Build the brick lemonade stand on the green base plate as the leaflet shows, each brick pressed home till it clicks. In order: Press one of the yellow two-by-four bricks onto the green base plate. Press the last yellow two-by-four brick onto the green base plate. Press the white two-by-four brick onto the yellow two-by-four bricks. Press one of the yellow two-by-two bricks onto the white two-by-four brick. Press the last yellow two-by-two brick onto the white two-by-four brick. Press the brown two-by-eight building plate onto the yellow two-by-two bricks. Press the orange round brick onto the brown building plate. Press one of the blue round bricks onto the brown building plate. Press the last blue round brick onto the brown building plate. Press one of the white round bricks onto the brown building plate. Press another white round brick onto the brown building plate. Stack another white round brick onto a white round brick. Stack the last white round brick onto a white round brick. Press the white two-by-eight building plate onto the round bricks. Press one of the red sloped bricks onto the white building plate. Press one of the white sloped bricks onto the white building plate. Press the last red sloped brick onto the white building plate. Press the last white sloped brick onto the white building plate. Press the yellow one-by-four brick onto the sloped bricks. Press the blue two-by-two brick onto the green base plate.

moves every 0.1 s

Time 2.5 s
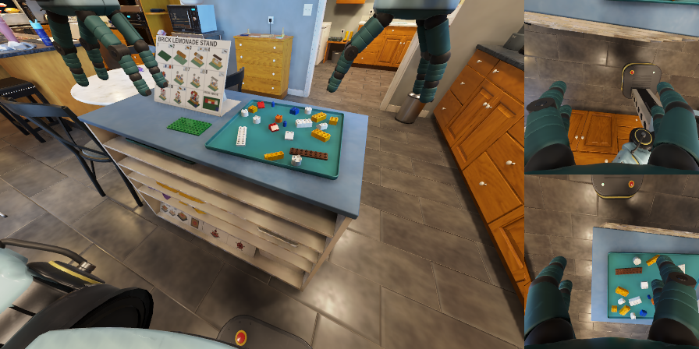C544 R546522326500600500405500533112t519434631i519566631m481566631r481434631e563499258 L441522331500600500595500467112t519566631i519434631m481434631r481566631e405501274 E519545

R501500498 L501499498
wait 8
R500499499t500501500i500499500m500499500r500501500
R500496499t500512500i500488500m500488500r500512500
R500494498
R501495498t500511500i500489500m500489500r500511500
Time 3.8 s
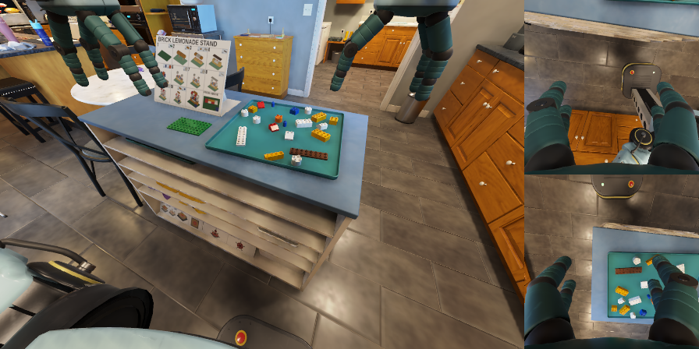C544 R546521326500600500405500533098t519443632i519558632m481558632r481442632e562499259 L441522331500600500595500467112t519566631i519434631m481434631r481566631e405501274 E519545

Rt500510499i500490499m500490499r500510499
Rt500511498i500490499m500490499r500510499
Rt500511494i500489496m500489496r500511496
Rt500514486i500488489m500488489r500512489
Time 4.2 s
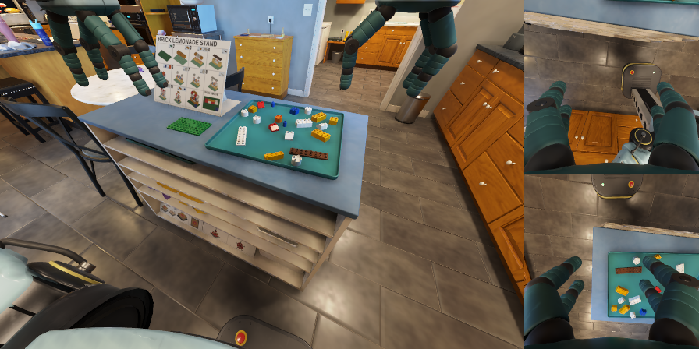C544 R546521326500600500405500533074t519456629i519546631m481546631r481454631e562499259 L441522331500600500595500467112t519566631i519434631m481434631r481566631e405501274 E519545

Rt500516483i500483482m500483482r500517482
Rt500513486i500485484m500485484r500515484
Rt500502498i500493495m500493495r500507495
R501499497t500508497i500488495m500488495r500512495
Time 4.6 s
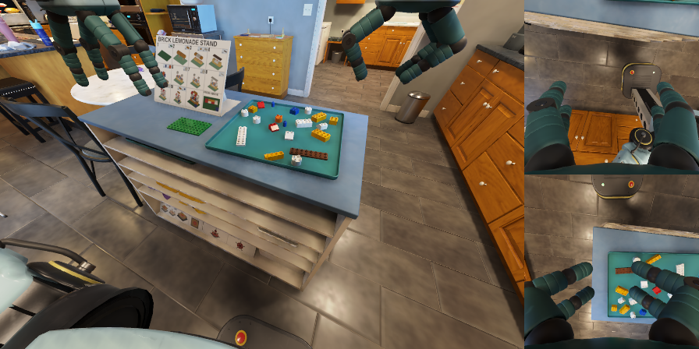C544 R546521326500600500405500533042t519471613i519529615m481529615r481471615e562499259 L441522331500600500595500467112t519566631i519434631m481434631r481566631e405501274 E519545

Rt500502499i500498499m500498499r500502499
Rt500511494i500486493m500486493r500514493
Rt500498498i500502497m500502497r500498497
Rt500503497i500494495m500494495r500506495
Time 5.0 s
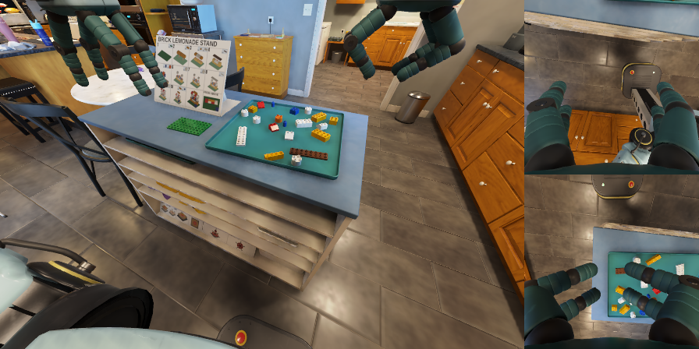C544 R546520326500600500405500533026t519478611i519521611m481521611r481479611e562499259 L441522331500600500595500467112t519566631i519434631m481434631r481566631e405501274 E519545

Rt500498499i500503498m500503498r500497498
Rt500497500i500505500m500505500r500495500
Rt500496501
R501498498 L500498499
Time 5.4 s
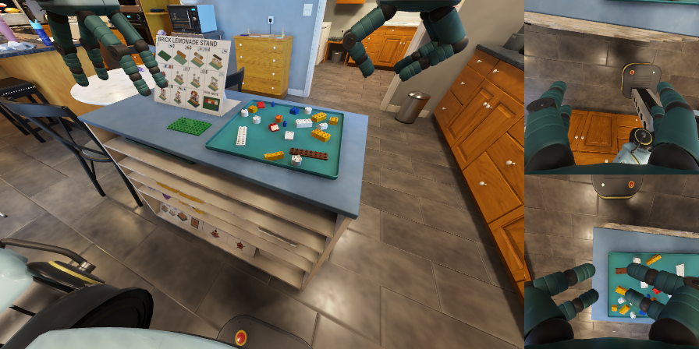C544 R546520326500600500405500533035t519474610i519525610m481525610r481475610e562499259 L441522331500600500595500467112t519566631i519434631m481434631r481566631e405501274 E519545

R501494498t500499501i500502501m500502501r500498501e502496502 L500494499e500494501
R501489498e502490501 L501488499e500489501
R501483498e502483501 L501482498e500482501
R501478498e500478501 L501477498e500477501
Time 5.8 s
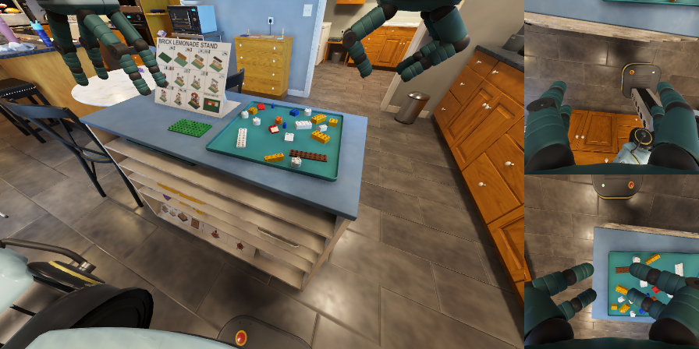C544 R546520326500600500405500532037t519473611i519527611m481527611r481473611e562499259 L441522331500600500595500467112t519566631i519434631m481434631r481566631e405501274 E519545

R501472498e499476502 L501472498e501473501
R501467499e496476504 L501467499e503470501
R501466499e495476505 L501466499e503470501
R501469499e497475503 L501468499e502471501
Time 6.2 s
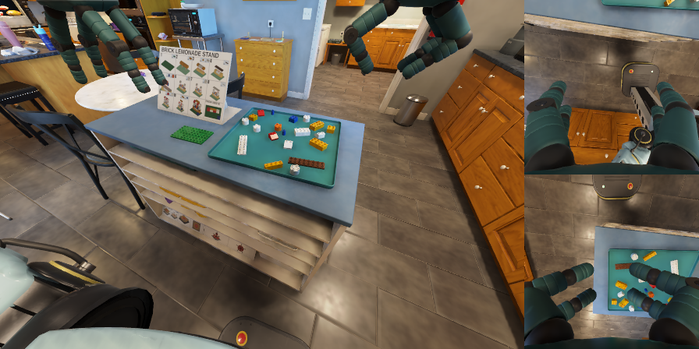C544 R546519326500600500405500533038t519473611i519527611m481527611r481473611e562500260 L441520332500600500595500467112t519566631i519434631m481434631r481566631e405501274 E519545

R500471498e499474502 L500471498e501472500
R500472498e500473501 L500472498e500472500
R501472498e500473501 L501472498e500472500
R501471498e499473501 L501471498e501472501
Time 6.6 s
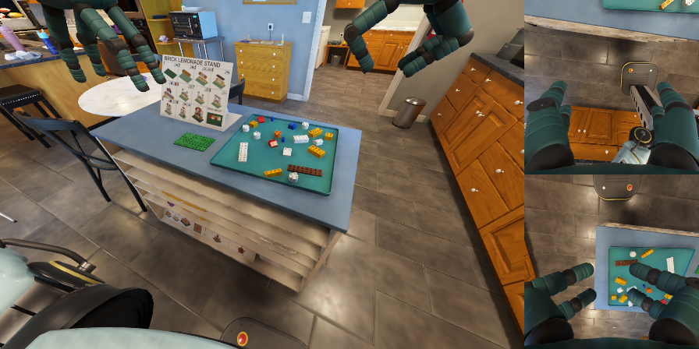C544 R546519326500600500405500533038t519473611i519527611m481527611r481473611e561500260 L441520331500600500595500467112t519566631i519434631m481434631r481566631e405500274 E519545

R501472498e500473501 L501472499e500472501
R501472498e499473501 L501471499e501472501
R501473498e500473501 L501472498e500473501
R501472498e499474502 L501471498e501472501
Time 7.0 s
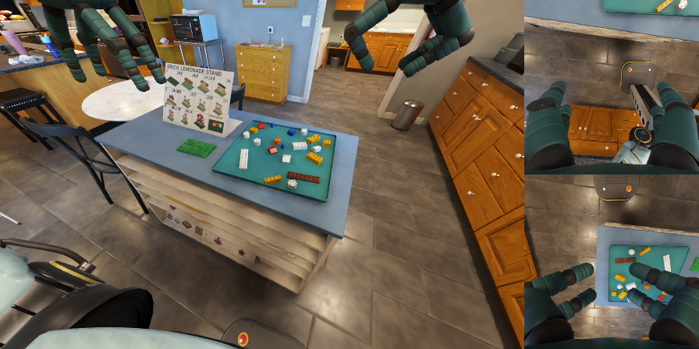C544 R546519326500600500405500533038t519473611i519527611m481527611r481473611e561500260 L441520332500600500595500467112t519566631i519434631m481434631r481566631e405500274 E519545

R501472498e499474501 L500472498e500473501
R501473498e500473501 L500473498e500473501
R500473498e500473501 L500472498e500473501
R501472498e499474502 L501471498e501472501
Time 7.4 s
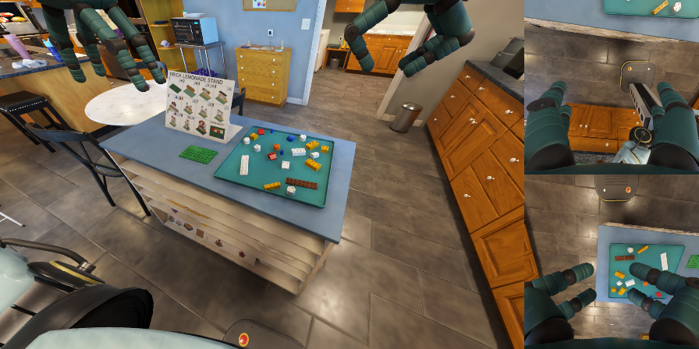C544 R546519326500600500405500533038t519473611i519527611m481527611r481473611e561500260 L441520331500600500595500467112t519566631i519434631m481434631r481566631e405501274 E519545

R501473498e499474502 L501472498e501472501
R501473498e499474502 L501472499e501473501
R501473498e500474501 L501473499e501473501
R501473498e500474501 L501473499e500473501
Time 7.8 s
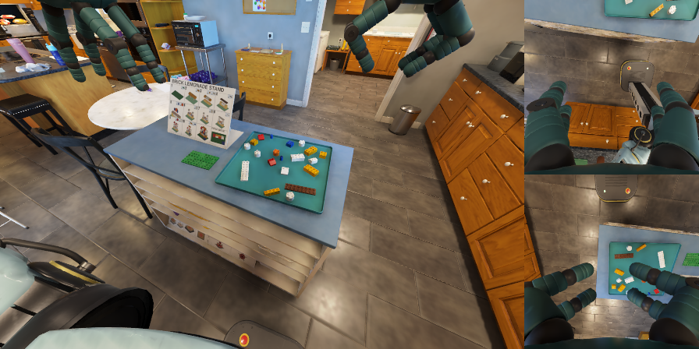C544 R546519326500600500405500533038t519473611i519527611m481527611r481473611e561500260 L441520332500600500595500467112t519566631i519434631m481434631r481566631e405500274 E519545

R501472498e499474502 L501472498e501473501
R501472498e499474502 L501472498e501473501
R501473498e500474501 L501473498e500473500
R501473498e500474501 L501473498e500473501
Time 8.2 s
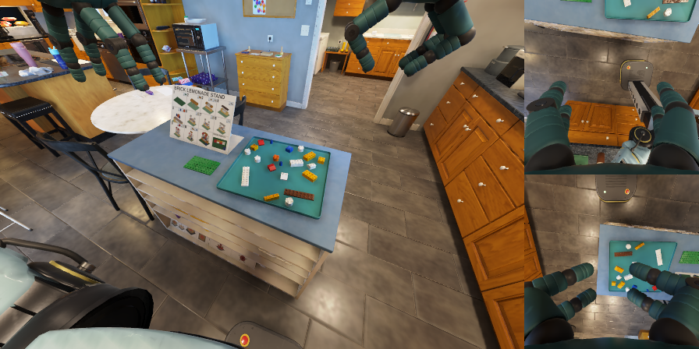C544 R546519326500600500405500533038t519473611i519527611m481527611r481473611e561500260 L441520331500600500595500467112t519566631i519434631m481434631r481566631e405500274 E519545

R501473498e500473501 L501472498e500473501
R500475498e501472500 L501474498e499473501
R500479498e504470497 L501478498e498474500
R501484498e504477498 L501483498e498480500
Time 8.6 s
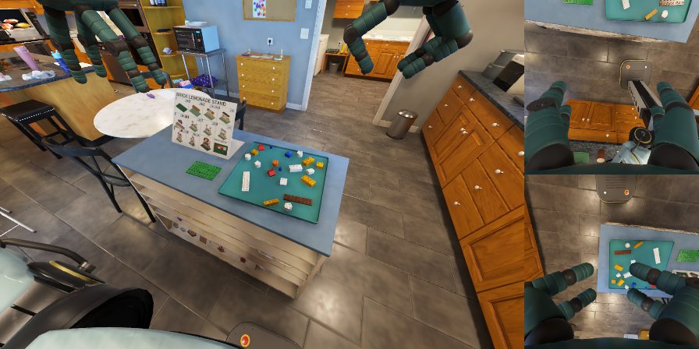C544 R546520326500600500405500532038t519473611i519527611m481527611r481473611e562499259 L441521331500600500595500467112t519566631i519434631m481434631r481566631e405501274 E519545

R501489498e502485499 L501489498e499487501
Re500495501
hold
hold
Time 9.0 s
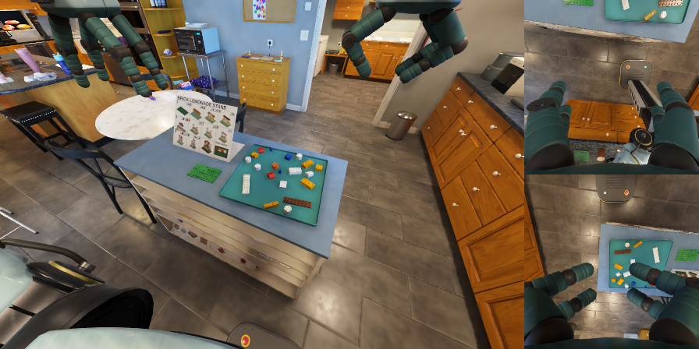C544 R546521326500600500405500533038t519473611i519527611m481527611r481473611e563499259 L441522331500600500595500467112t519566631i519434631m481434631r481566631e404501274 E519545

hold
hold
hold
B503503504
B510508513
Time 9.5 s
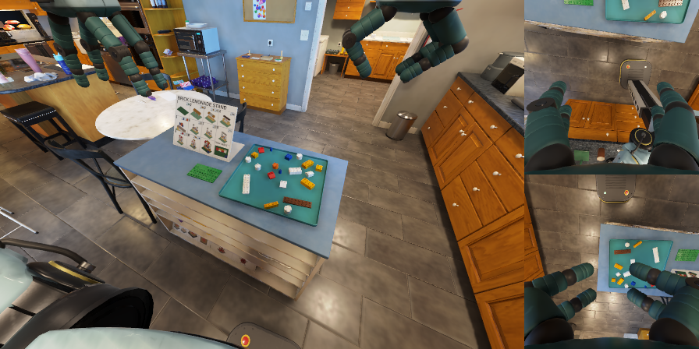C544 R546520326500600500405500533038t519473611i519527611m481527611r481473611e562499259 L441522331500600500595500467112t519566631i519434631m481434631r481566631e404501274 E519545

B518515524
B526522534
B533528542
B538534550
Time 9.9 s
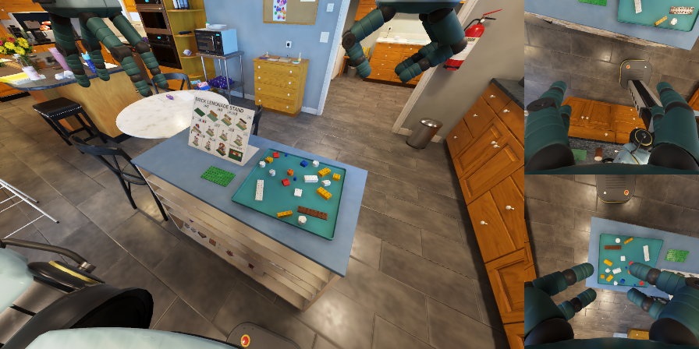C544 R546521326500600500405500533038t519473611i519527611m481527611r481473611e562499260 L441522332500600500595500467112t519566631i519434631m481434631r481566631e404501275 E519545

B543539557
L497499498 B547542563
B549545567
B551547569
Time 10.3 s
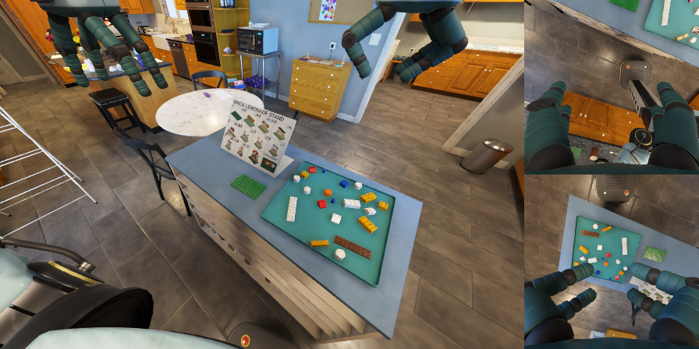C544 R546521326500600500405500533038t519473611i519527611m481527611r481473611e562499259 L441522331500600500595500467112t519566631i519434631m481434631r481566631e404501274 E519545

B552548570
B551547570
B549545567
B546542563
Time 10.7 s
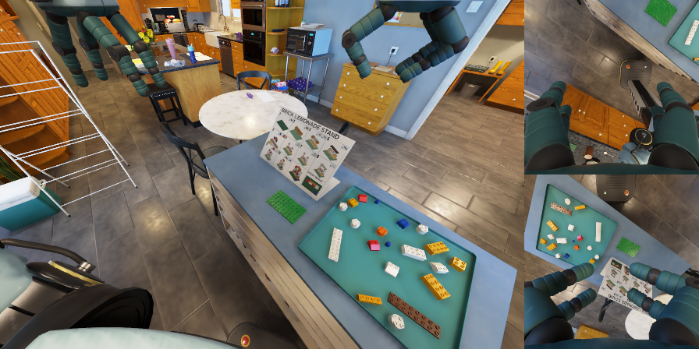C545 R546521326500600499405500533038t519473611i519527611m481527611r481473611e562499258 L441522331500600500595500467112t519566631i519434631m481434631r481566631e404501272 E519545

B543538557
B538533550
B532528542
B525522533
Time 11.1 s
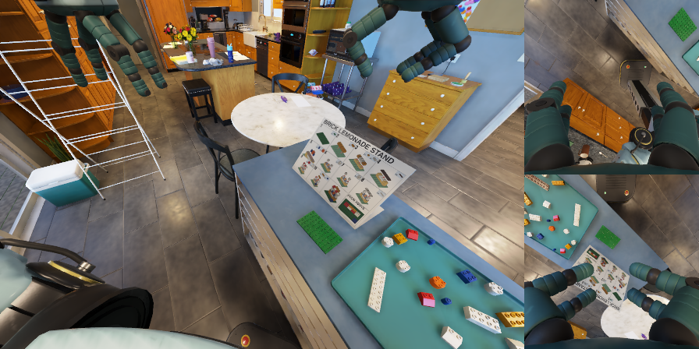C545 R546520325500600500405500533038t519473611i519527611m481527611r481473611e563499257 L441522331500600500595500467112t519566631i519434631m481434631r481566631e405501272 E519545

B518515524
B510508514
hold
hold
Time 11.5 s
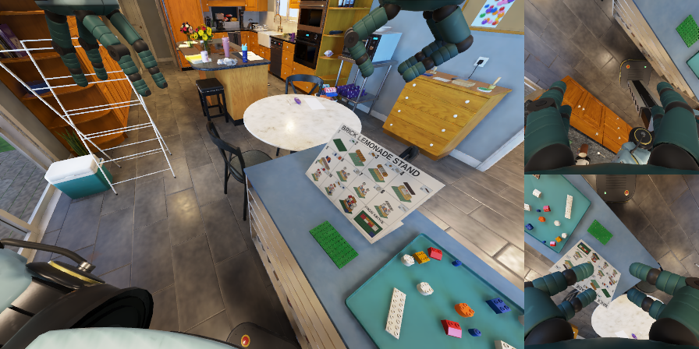C545 R546520325500600500405500533038t519473611i519527611m481527611r481473611e564498257 L441522331500600500595500467112t519566631i519434631m481434631r481566631e405501272 E519545

hold
hold
hold
hold
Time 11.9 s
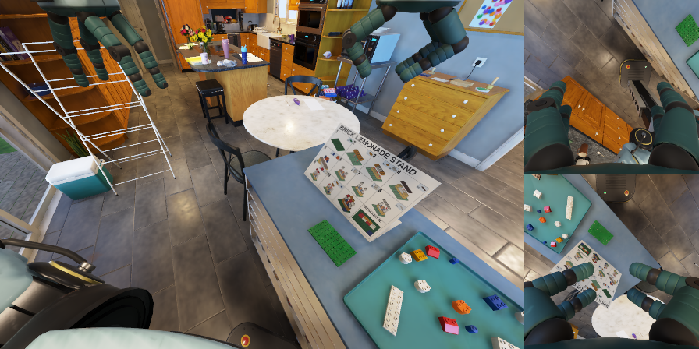C544 R546521326500600500405500533038t519473611i519527611m481527611r481473611e562499260 L441522332500600500594500467112t519566631i519434631m481434631r481566631e404501274 E519545

hold
hold
hold
hold
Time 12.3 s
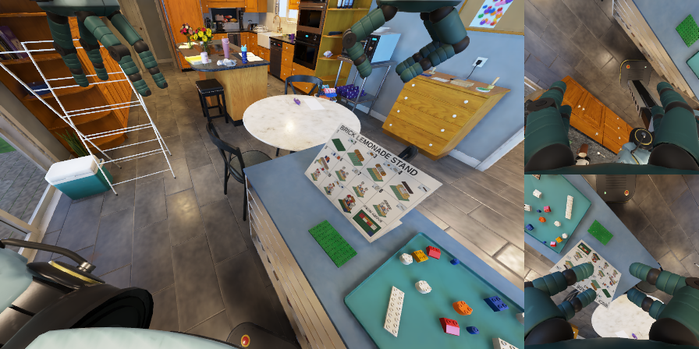C544 R546520326500600500405500533038t519473611i519527611m481527611r481473611e563499259 L441522331500600500595500467112t519566631i519434631m481434631r481566631e404501273 E519545

hold
hold
hold
E494501
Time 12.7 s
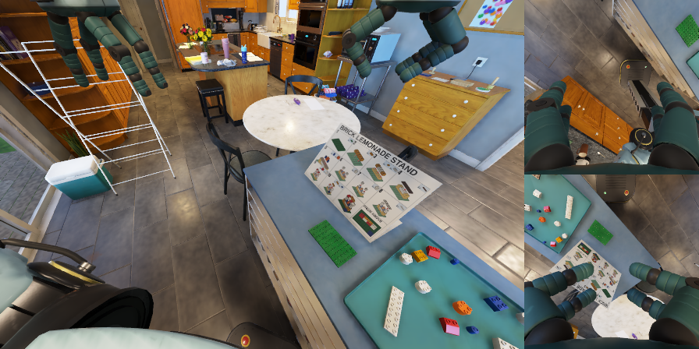C544 R546521326500600500405500533038t519473611i519527611m481527611r481473611e563499259 L441522332500600500595500467112t519566631i519434631m481434631r481566631e404501273 E519545

E474503
E443507
E408512
E379516
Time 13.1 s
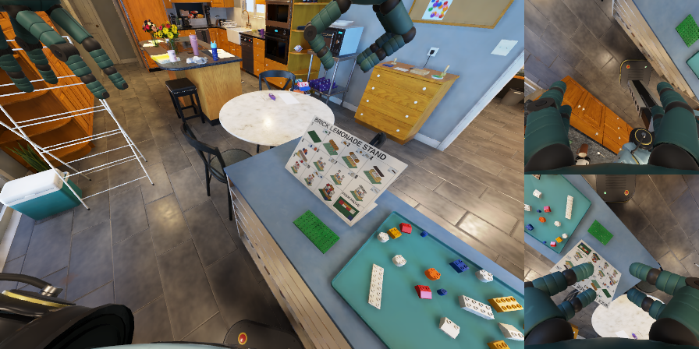C546 R528520333500600500401500514038t519473611i519527611m481527611r481473611e556499271 L423521319500600500599500486112t519566631i519434631m481434631r481566631e398501255 E508546

E361519
E357519
E366518
E388515
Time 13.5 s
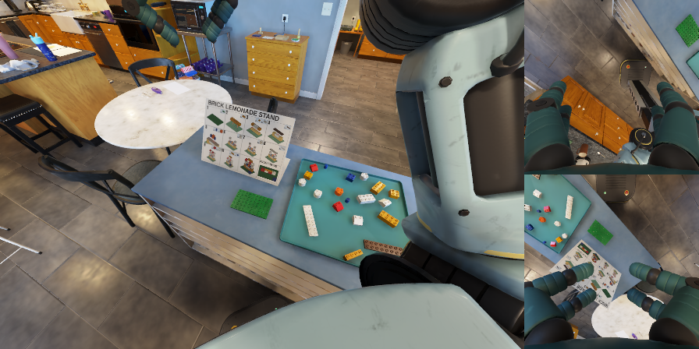C550 R467519333500600500410500457038t519473611i519527611m481527611r481473611e525497296 L388520263500600500590500543112t519566631i519434631m481434631r481566631e402499196 E474550

E421510
hold
hold
hold
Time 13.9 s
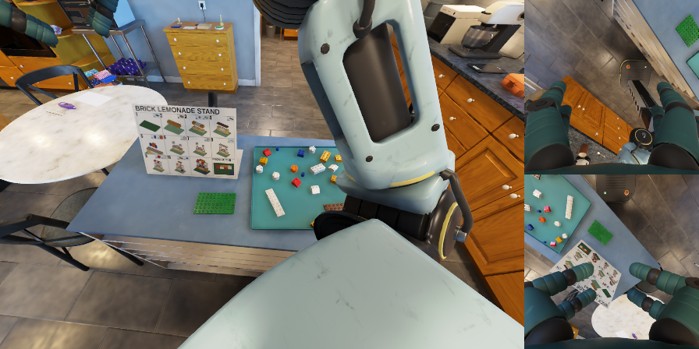C552 R441518321500600500424500435038t519473611i519527611m481527611r481473611e507497301 L384519233500600500576500565112t519566631i519434631m481434631r481566631e415499172 E459552

hold
hold
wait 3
R500501502500500501500
R497503506501500503500
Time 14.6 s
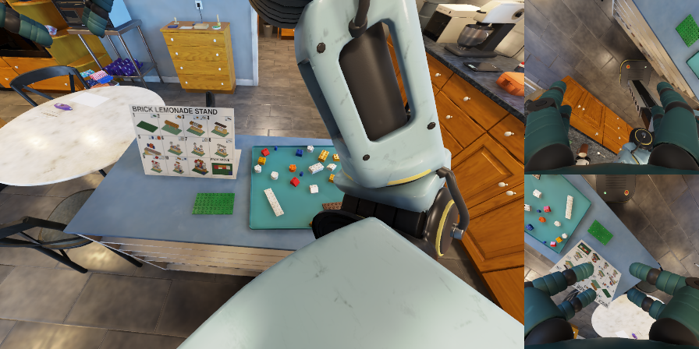C552 R440518320500600500425500434038t519473611i519527611m481527611r481473611e507497301 L384519232500600500575500566112t519566631i519434631m481434631r481566631e416499171 E459552

R493505511502499506500
R488507516504499509500
R483509521505498513500
R478510526507497516500
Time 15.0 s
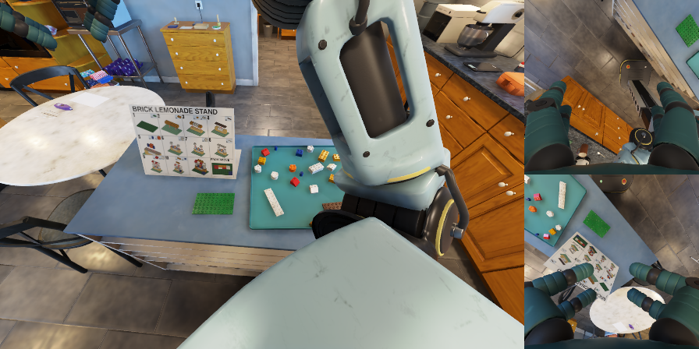C552 R436520325492600503426496433038t519473611i519527611m481527611r481473611e508497303 L384519232500600500575500566112t519566631i519434631m481434631r481566631e416499171 E459552

R474510530509496520500e513502520
R469508533511495523500e515504522
R465504535513493527500e518506525
R462499535514491530500e520507526
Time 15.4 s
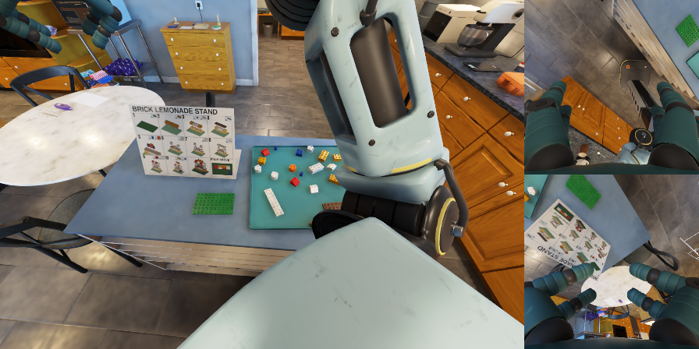C552 R426523336469594513431487429038t519473611i519527611m481527611r481473611e512498310 L384519232500600500575500566112t519566631i519434631m481434631r481566631e416499171 E459552

R461492533516489534500e524508527
R461482529519487537500e527510529
R463471524523484541500e530512530
R469458518530479543500e534516532
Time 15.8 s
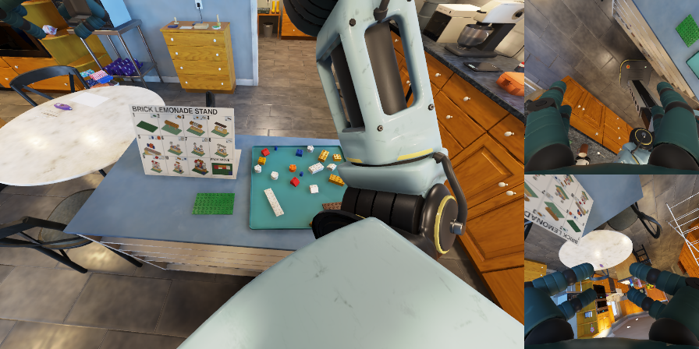C552 R411519346434572523449479417038t519473611i519527611m481527611r481473611e520501318 L384519232500600500575500566112t519566631i519434631m481434631r481566631e416499171 E459552

R481448512542475543500e538520533
R495445507554473538500e539523532
R509450504565476530500e538525530
R519459505572480522500e534527527
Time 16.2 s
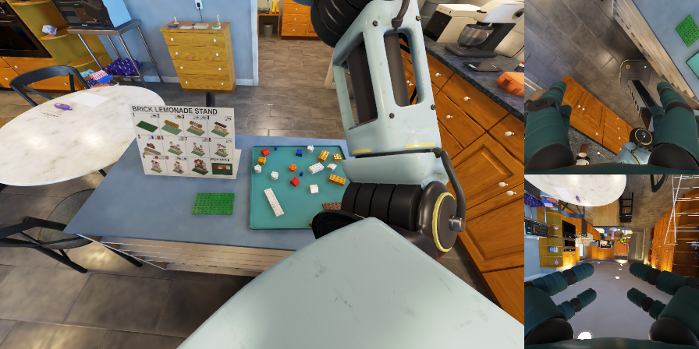C552 R406502350406524525478514404038t519473611i519527611m481527611r481473611e532507328 L384519232500600500575500566112t519566631i519434631m481434631r481566631e416499171 E459552

R525469507577486516500e532529524
R530480510581489514500e531533523
R534492510583491512500
R540510508584490511500
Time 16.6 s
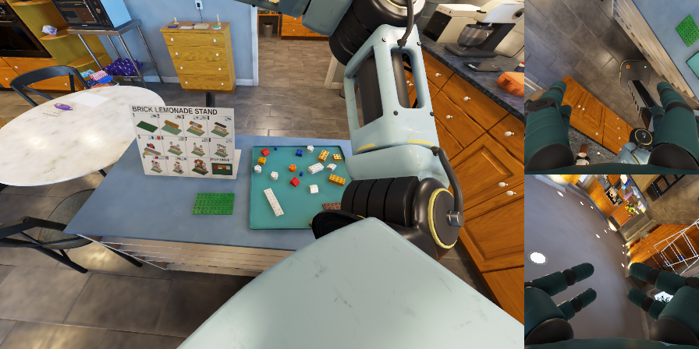C552 R414493353402489516482582446038t519473611i519527611m481527611r481473611e542517336 L384519232500600500575500566112t519566631i519434631m481434631r481566631e416499171 E459552

R546534507584489507500e537546517
R552563509582488501500e541550513
R559594516577489493500e545550507
R567622527568490484500e549549500
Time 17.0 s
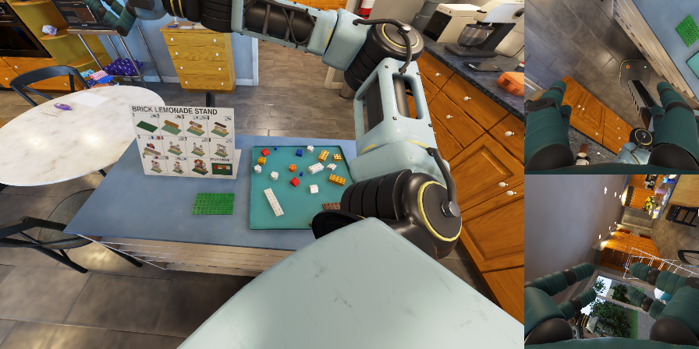C552 R429508356402483489480593531038t519473611i519527611m481527611r481473611e556532340 L384519232500600500575500566112t519566631i519434631m481434631r481566631e416499171 E459552

R579646540558493474500e555547491
R594663549547497466500e557542483
R612672551536501459500e560535475
R630670545527503454500
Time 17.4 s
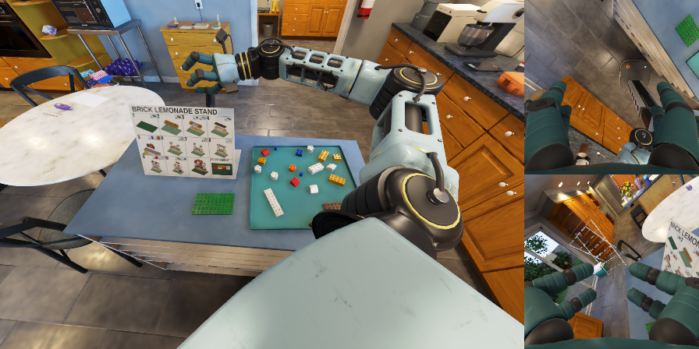C552 R457558370403522486503563577038t519473611i519527611m481527611r481473611e575547335 L384519232500600500575500566112t519566631i519434631m481434631r481566631e415499171 E459552

R645659532521504450500
R654641516516503449500
R657620501511502449500
R656597489507500451500
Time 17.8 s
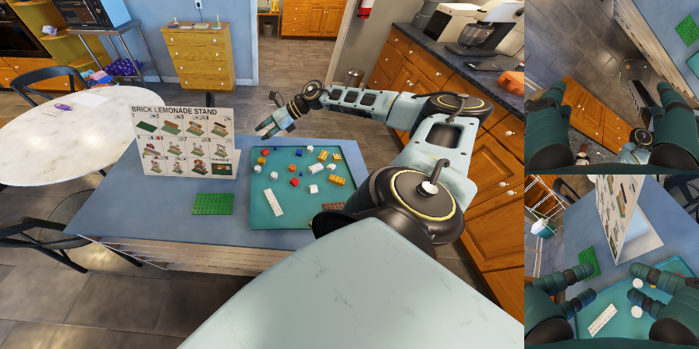C552 R505608378428569500534536587038t519473611i519527611m481527611r481473611e592552321 L383519232500600500575500566112t519566631i519434631m481434631r481566631e415499171 E459552

R649574481504499453500
R638554476502498456500
R625537473500498460500
R609523473499498466500
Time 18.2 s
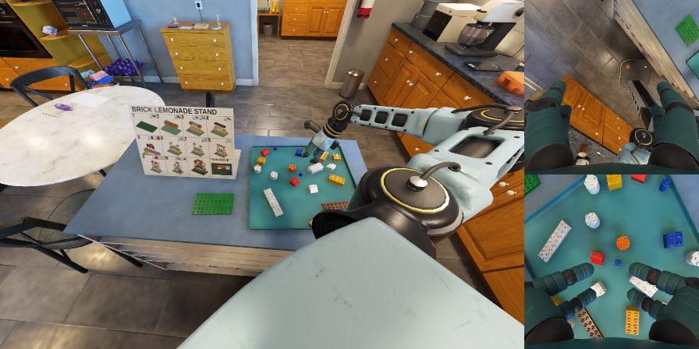C552 R551630372468595502545513589038t519473611i519527611m481527611r481473611e602549308 L383519232500600500575500566112t519566631i519434631m481434631r481566631e415499171 E459552

R591513475499499471500
R571506479499499477500
R551502484499499483500
R531500489499499489500
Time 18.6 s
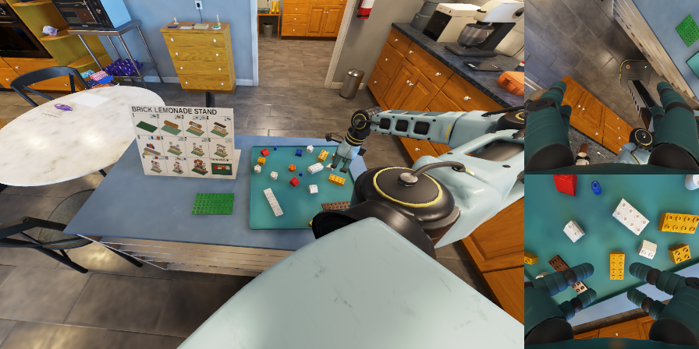C552 R578633365494600501545502589038t519473611i519527611m481527611r481473611e605545300 L383519232500600500575500566112t519566631i519434631m481434631r481566631e415499172 E459552

R516499494499500494500
hold
hold
R500500499500500499500
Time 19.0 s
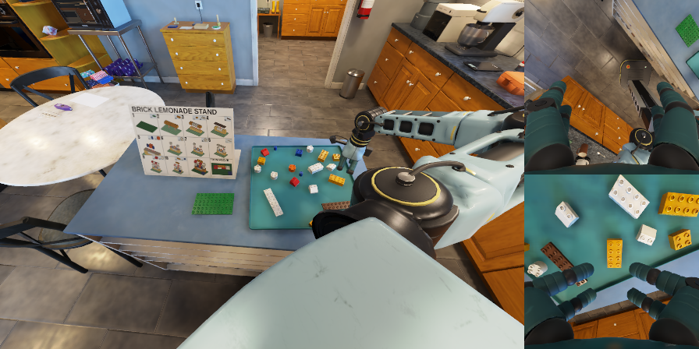C552 R582633364499600500546500589038t519473611i519527611m481527611r481473611e605544299 L383519232500600500575500566112t519566631i519434631m481434631r481566631e415499171 E459552

R500500499
hold
R500507499
R499517498
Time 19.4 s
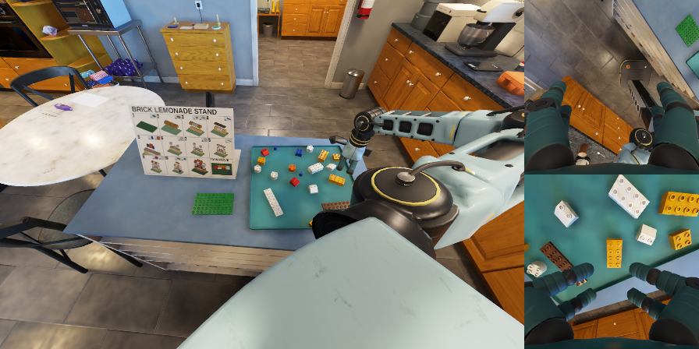C552 R582634364500600500545500589038t519473611i519527611m481527611r481473611e605544300 L383519232500600500575500566112t519566631i519434631m481434631r481566631e415499171 E459552

R499525498
R499527498
R499521499
hold
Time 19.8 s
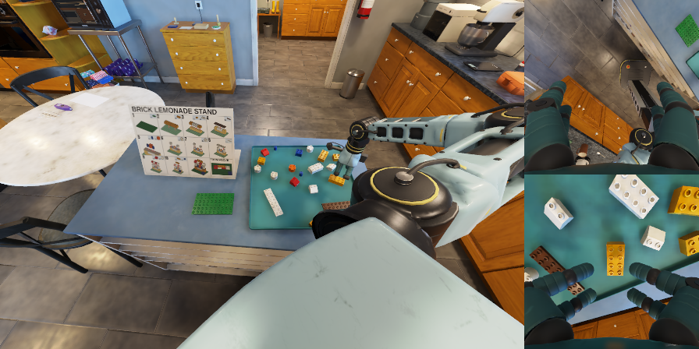C552 R581642363500600500545500589038t519473611i519527611m481527611r481473611e603545304 L383519232500600500575500566112t519566631i519434631m481434631r481566631e415499171 E459552

hold
hold
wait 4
R499499498
hold
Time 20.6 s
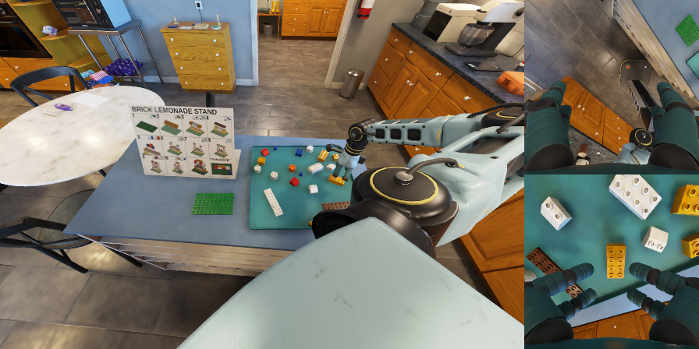C552 R581643363500600500545500589038t519473611i519527611m481527611r481473611e603545304 L383519232500600500575500566112t519566631i519434631m481434631r481566631e415499171 E459552

hold
hold
R502503501t500501499i500499499m500499499r500501499
R504507502t500503498i500497498m500497498r500503498
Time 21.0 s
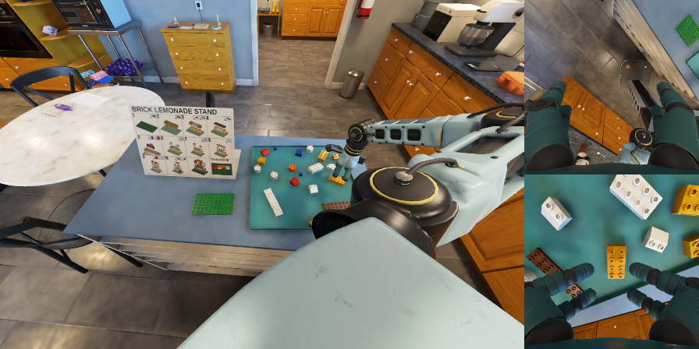C552 R581644364500600500545500589037t519474611i519527611m481527611r481473611e603545304 L383519232500600500575500566112t519566631i519434631m481434631r481566631e415499171 E459552

R505512503
R504515502t500499500i500499500m500499500r500501500
R503518501t500504498i500493497m500493497r500507497
R502520500t500500499i500499499m500499499r500501499
